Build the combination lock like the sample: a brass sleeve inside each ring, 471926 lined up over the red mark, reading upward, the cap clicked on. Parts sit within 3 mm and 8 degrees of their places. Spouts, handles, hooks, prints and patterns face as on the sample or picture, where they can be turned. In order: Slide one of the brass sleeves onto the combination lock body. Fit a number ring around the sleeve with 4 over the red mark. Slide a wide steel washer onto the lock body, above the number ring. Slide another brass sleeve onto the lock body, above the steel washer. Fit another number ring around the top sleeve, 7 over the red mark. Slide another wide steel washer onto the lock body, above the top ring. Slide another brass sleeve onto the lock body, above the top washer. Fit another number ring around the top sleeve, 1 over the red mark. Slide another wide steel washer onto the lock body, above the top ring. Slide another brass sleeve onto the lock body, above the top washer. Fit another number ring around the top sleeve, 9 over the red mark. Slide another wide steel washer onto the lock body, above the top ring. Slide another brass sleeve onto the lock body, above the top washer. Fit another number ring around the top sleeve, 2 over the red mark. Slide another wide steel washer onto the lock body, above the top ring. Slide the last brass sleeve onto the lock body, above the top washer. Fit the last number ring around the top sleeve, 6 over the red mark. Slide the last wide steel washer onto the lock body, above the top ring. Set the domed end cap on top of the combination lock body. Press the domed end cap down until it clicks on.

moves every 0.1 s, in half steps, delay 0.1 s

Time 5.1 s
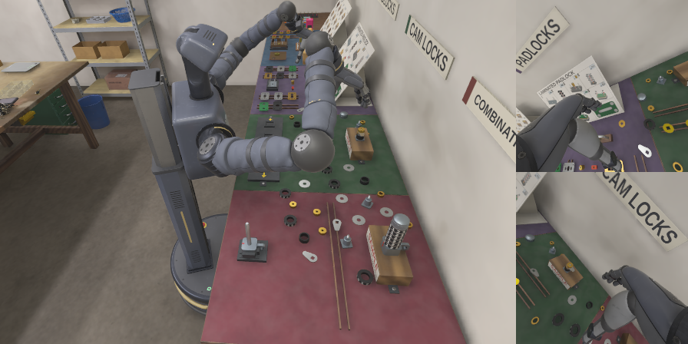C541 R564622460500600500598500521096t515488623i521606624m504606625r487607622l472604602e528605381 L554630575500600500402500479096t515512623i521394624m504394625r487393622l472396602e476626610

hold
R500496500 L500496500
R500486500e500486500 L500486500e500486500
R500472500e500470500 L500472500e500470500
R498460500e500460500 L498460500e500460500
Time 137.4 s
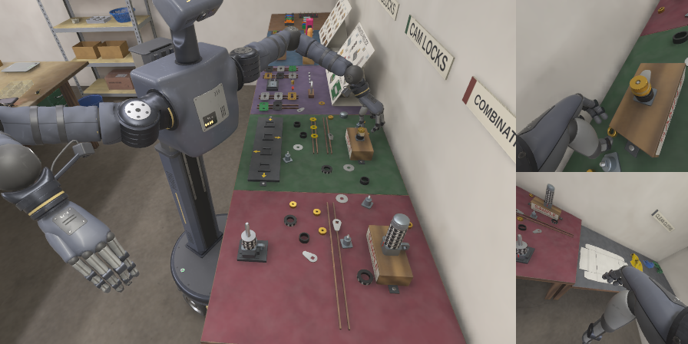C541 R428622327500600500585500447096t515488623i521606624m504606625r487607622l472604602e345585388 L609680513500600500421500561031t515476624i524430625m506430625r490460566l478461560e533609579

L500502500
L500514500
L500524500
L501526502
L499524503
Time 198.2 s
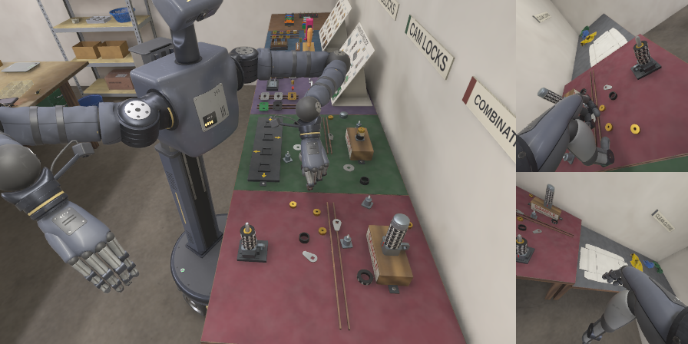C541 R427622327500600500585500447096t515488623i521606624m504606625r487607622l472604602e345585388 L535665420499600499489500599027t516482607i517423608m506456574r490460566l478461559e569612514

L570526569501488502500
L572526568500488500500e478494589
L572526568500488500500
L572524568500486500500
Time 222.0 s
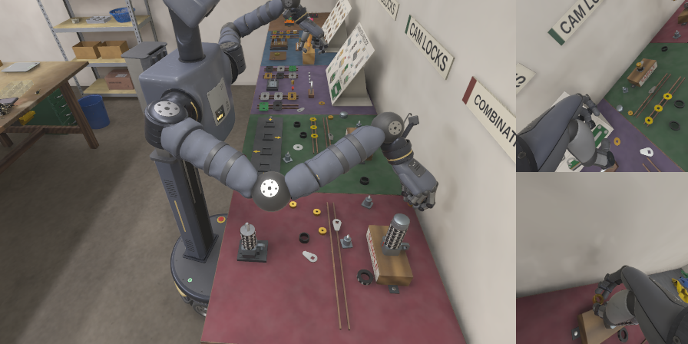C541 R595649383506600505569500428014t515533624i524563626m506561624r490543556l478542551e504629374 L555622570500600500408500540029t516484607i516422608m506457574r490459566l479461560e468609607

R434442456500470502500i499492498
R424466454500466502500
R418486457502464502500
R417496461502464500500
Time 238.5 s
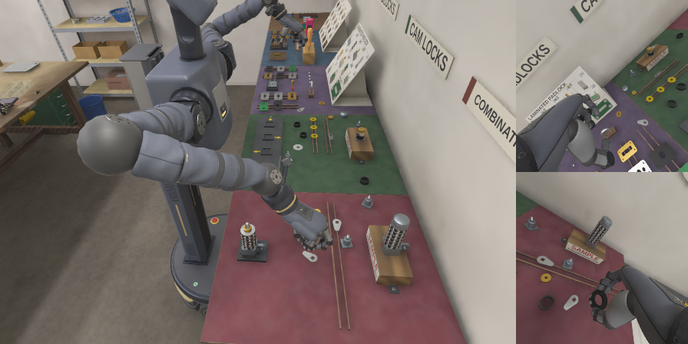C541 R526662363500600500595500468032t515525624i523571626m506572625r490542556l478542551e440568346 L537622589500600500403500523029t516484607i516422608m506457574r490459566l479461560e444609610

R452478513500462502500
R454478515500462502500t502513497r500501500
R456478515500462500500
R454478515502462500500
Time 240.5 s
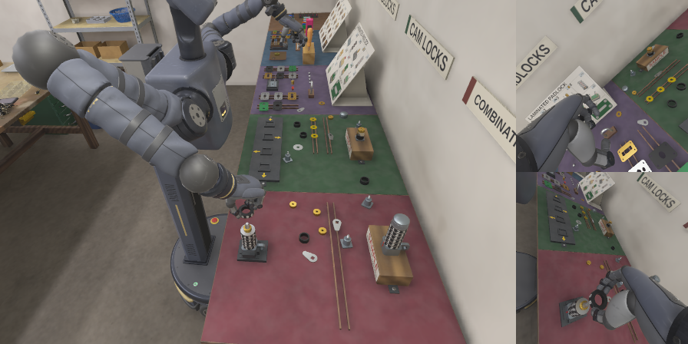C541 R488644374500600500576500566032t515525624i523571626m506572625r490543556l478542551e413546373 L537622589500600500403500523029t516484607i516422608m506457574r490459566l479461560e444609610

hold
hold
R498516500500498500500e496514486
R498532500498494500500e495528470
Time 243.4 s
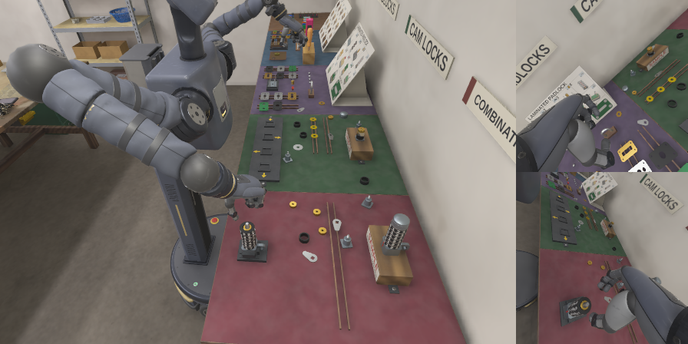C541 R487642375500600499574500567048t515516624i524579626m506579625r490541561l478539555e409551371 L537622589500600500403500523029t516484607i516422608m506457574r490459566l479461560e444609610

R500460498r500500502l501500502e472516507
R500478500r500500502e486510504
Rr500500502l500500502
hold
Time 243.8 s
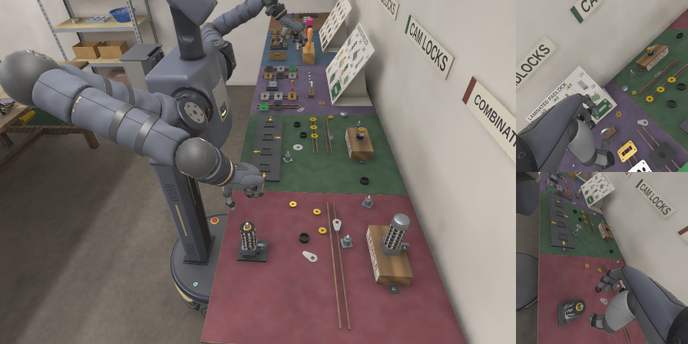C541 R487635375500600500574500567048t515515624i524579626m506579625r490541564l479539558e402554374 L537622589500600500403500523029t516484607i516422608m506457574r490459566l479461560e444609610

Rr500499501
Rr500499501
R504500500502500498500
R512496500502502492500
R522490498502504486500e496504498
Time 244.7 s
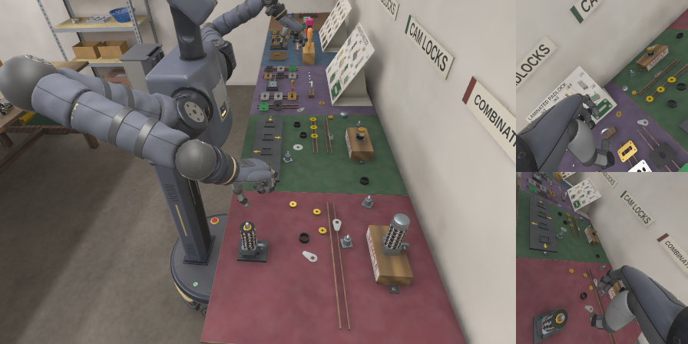C541 R497630374518598503576484563048t515515624i524579626m506579625r490540566l479539559e402556372 L537622589500600500403500523029t516484607i516422608m506457574r490459566l479461560e444609610

R562458477507520462500e492522488
R563454467505524460500e492524486
R561450457503530460500e490526484
R555450445503534464500e490528484
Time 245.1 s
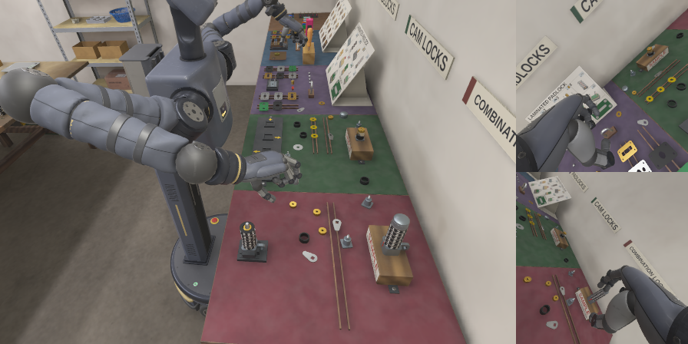C541 R512620368546589501577459550048t515515624i524579626m506579625r490540566l479539559e400560370 L537622589500600500403500523029t516484607i516422608m506457574r490459566l479461560e444609610

R545456435503538468500e490530484
R535464427502542474500e492532482
R523476420504546484500e492532482
R511492422508546492500e494534480
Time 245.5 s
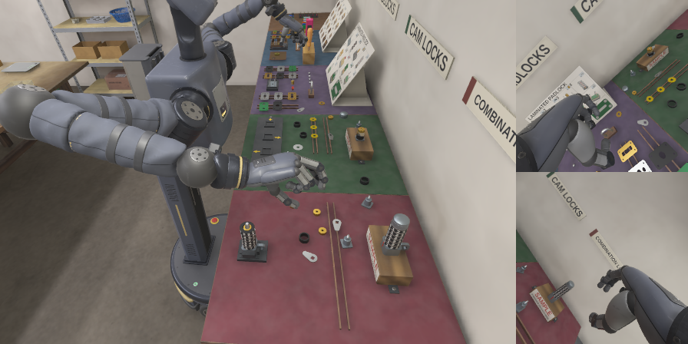C541 R522611352562577486577442525048t515515624i524579626m506579625r490540566l479539559e399566366 L537622589500600500403500523029t516484607i516422608m506457574r490459566l479461560e444609610

R501506428510542500500
R491522436512538510500e496532482
R485534448514534518500e498536480
R479546464518528526500e500536480
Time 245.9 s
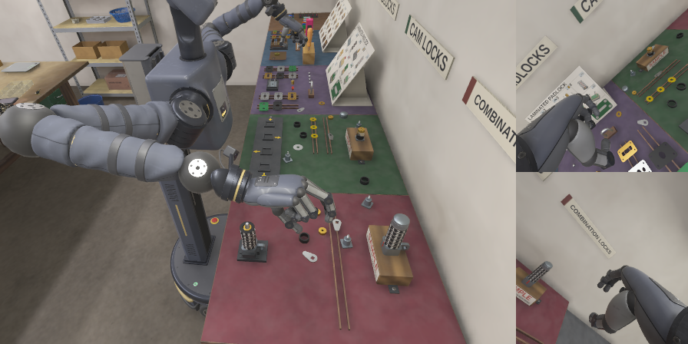C541 R521614336553581474583444495048t515515624i524579626m506579625r490540566l479539559e398572362 L537622589500600500403500523029t516484607i516422608m506457574r490459566l479461560e444609610

R474550480519520530500e502534480
R472546493519512532500e504528482
R470532499517504534500e506522484
R472514503513496534500e508522484
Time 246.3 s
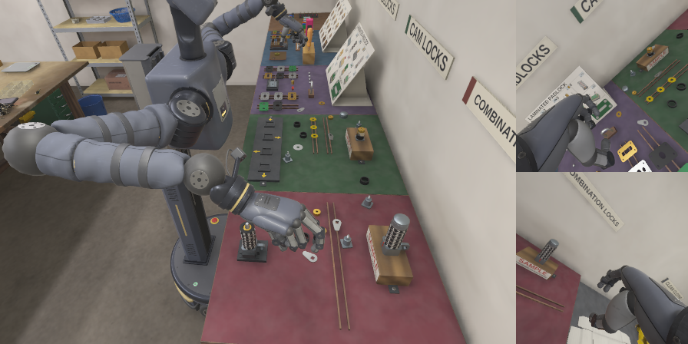C541 R515625333530594482591467477048t515515624i524579626m506579625r490540566l479539559e399579357 L537622589500600500403500523029t516484607i516422608m506457574r490459566l479461560e444609610

R472502511511490530500e508516488
R474494518512486526500e508512490
R476490520512484522500
R480490522510482516500
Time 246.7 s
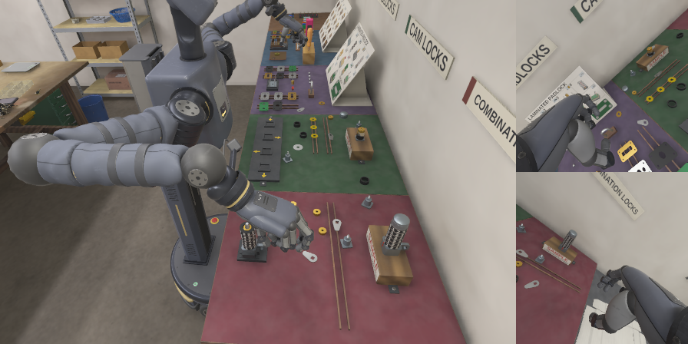C541 R508625336509599492598489483048t515515624i524579626m506579625r490540566l479539559e400583355 L537622589500600500403500523029t516484607i516422608m506457574r490459566l479461560e444609610

R484490520510482512500
R486490518508484510500
R490492514506490506500
R496496508504494504500
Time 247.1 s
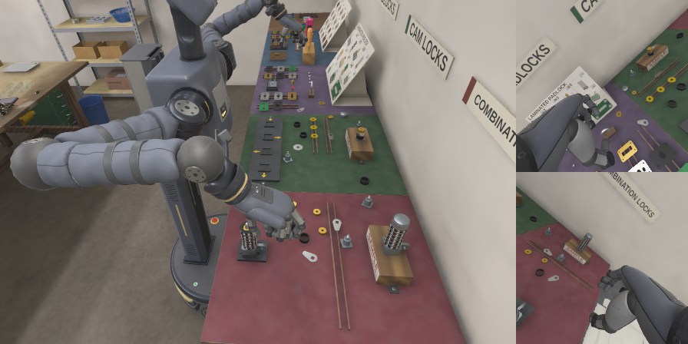C541 R504623341501600499600499495048t515515624i524579626m506579625r490540566l479539559e401585353 L537622589500600500403500523029t516484607i516422608m506457574r490459566l479461560e444609610

R498498502
R500500498500500500500
hold
R500500500
L500502498
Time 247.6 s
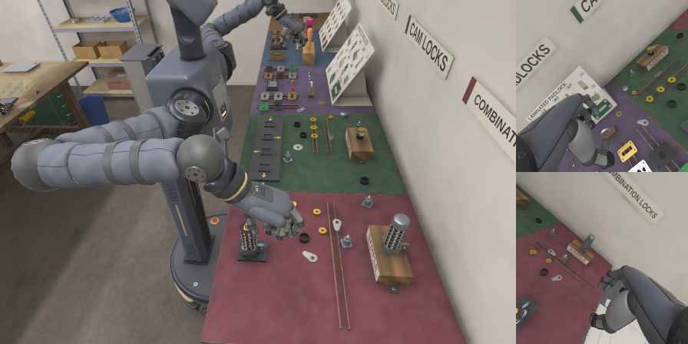C541 R503622341500600500600500497048t515515624i524579626m506579625r490540566l479539559e402585353 L537622589500600500403500523029t516484607i516422608m506457574r490459566l479461560e444609610

L500510486500504500500
L499518470500510500500
L499530452498518500500
L499542436498524500500
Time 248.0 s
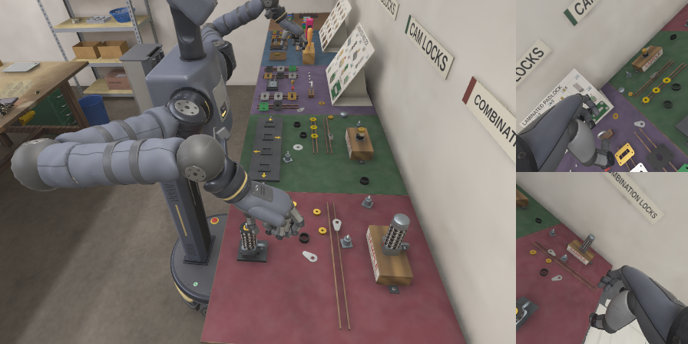C541 R503622341500600500600500497048t515515624i524579626m506579625r490540566l479539559e402585353 L537625584500600500404500529029t516484607i516422608m506457574r490459566l479461560e444609610

L499550422498528502500
L500554414498530502500
L500556412498530500500
L500556412496530500500e530502505
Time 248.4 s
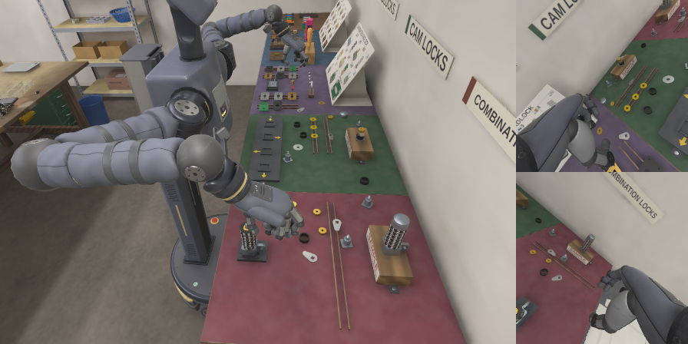C541 R503622341500600500600500497048t515515624i524579626m506579625r490540566l479539559e402585353 L536637567499600499413499549029t516484607i516422608m506457574r490459566l479461560e446608610

L498556414496532502500
L500554414498532502500
L500556414498530502500
L500556412498530500500
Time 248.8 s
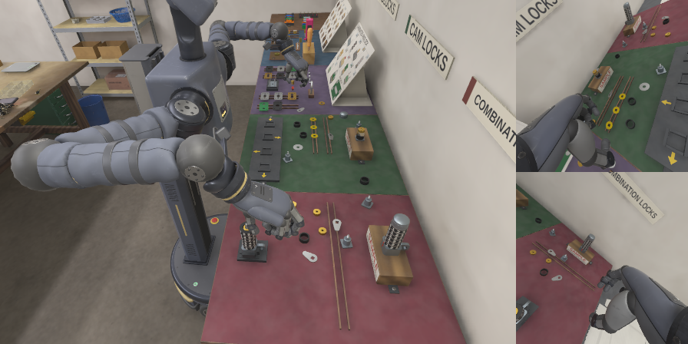C541 R503622341500600500600500497048t515515624i524579626m506579625r490540566l479539559e402585353 L536649547497600497427499568029t516484607i516422608m506457574r490459566l479461560e455607612

L500556412498530500500
L500556412496530502500
L498556412496532502500
L500556414498532502500
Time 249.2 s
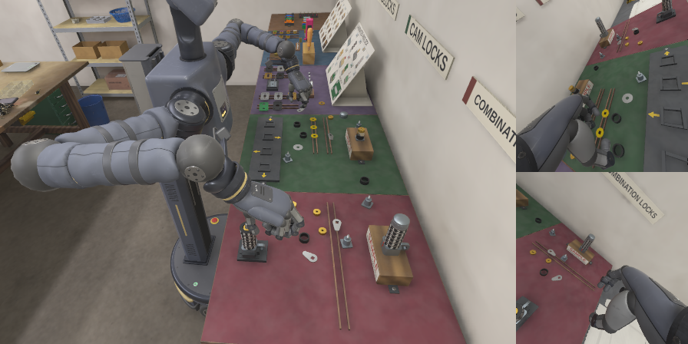C541 R503622341500600500600500497048t515515624i524579626m506579625r490540566l479539559e402585353 L536662527495600497445500584029t516484607i516422608m506457574r490459566l479461560e474607612

L500554414500530502500e607516470
L500554414498530502500e605518460
L499550420498528500500e595516456
L499548430498524500500e581520453
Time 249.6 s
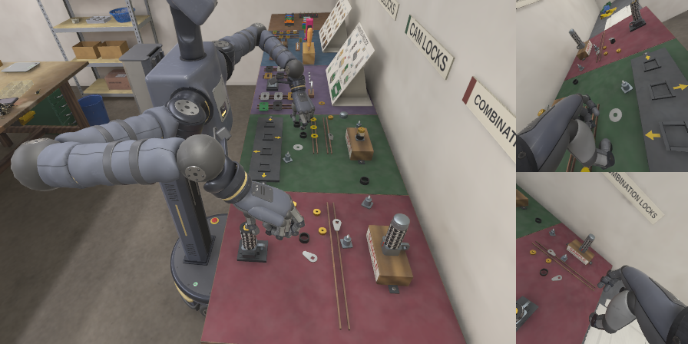C541 R503622341500600500600500497048t515515624i524579626m506579625r490540566l479539559e402585353 L536674508492600498467500594029t516484607i516422608m506457574r490459566l479461560e498611605

L499540450498518500500
L499534470500512500500
L500522484
L500512494
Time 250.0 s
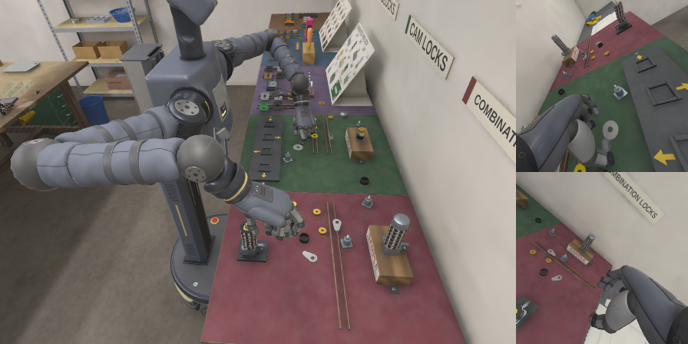C541 R503622341500600500600500497048t515515624i524579626m506579625r490540566l479539559e402585353 L536683498492600499479500598029t516484607i516422608m506457574r490459566l479461560e511615596

L500506498
hold
hold
hold
L500512502
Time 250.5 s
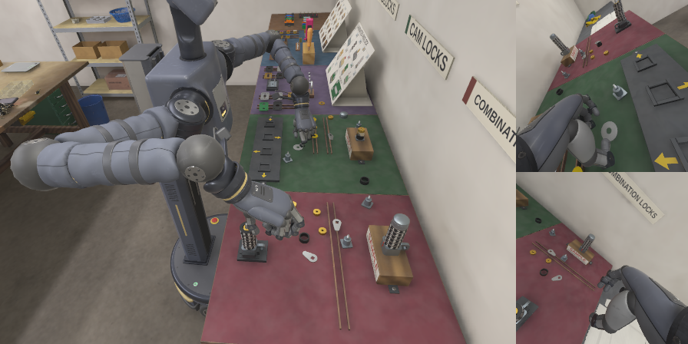C541 R503622341500600500600500497048t515515624i524579626m506579625r490540566l479539559e402585353 L536684497492600498479500598029t516484607i516422608m506457574r490459566l479461560e512616595

L500524502
L498528500
L498524500
L500518500
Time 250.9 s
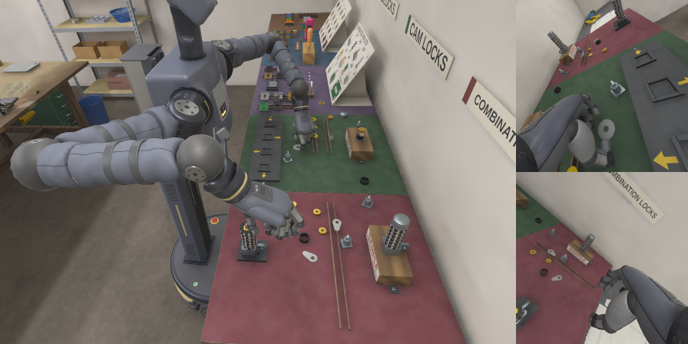C541 R503622341500600500600500497048t515515624i524579626m506579625r490540566l479539559e402585353 L535688498492600498479500598029t516484607i516422608m506457574r490459566l479461560e513617595

L500514500
L500508500
hold
hold
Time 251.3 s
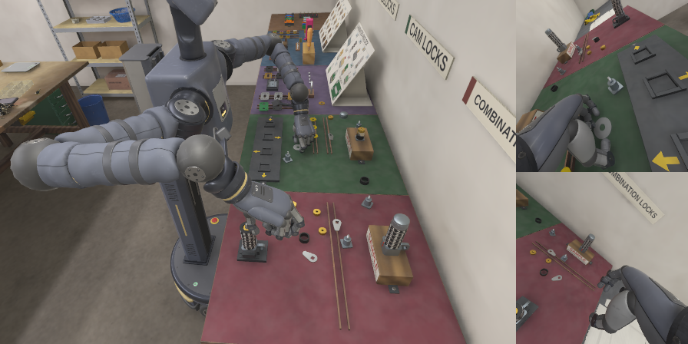C541 R503622341500600500600500497048t515515624i524579626m506579625r490540566l479539559e402585353 L535691497492600498479500598029t516484607i516422608m506457574r490459566l479461560e513619594

hold
Lt501495500i501505500
hold
Lt500495500i500505500
Li500505500
Li500505500
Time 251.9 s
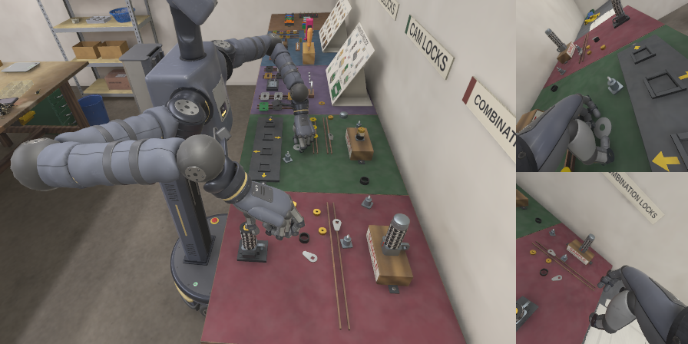C541 R503622341500600500600500497048t515515624i524579626m506579625r490540566l479539559e402585353 L535691497492600498478500598022t517479607i517427608m506457574r490459566l479461560e513619594

Li500501500
Lt500500499i500503499m500500499l500500499
Lt500496498i501505497m500500497r500500497l500500498
Lt500493498i501508497l501500497
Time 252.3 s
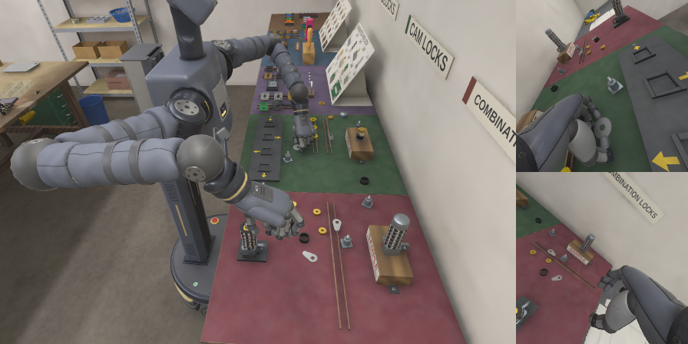C541 R503622341500600500600500497048t515515624i524579626m506579625r490540566l479539559e402585353 L535691497492600498478500598021t516479607i517430608m506457574r490459566l479461560e513619594

Li501507497m500500497r500500497
Lt501491497i502509497m500500497r500500497l501499497
Lm500500497
Lm500500497r500500497l500500498
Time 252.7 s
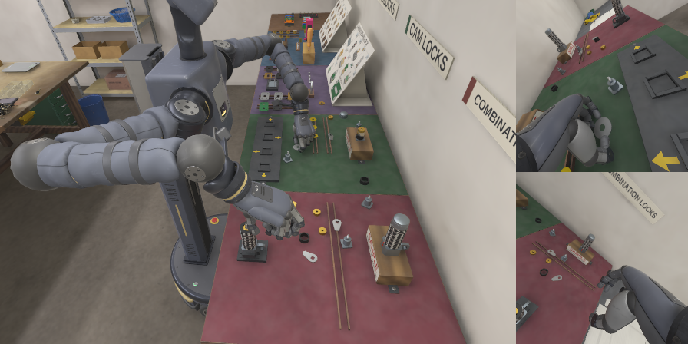C541 R503622341500600500600500497048t515515624i524579626m506579625r490540566l479539559e402585353 L535691497492600498478500598021t516479607i517430608m506456570r490459562l479461556e513619594

Lt500492497m500500497r500500497l500500498
hold
L500498500i501510496m500500497r500499497l500499498
L500490500
